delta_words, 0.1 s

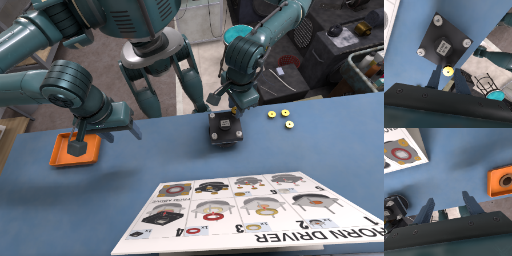R -235 423 200, -1 100 -1, -100 -1 -6, 68. L 70 495 304, 0 100 0, -41 0 91, 31. Base. Camera 587, -12 89 45, 99 13 0

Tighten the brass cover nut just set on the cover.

R right 0 L right 0 ccw 29 B500500500
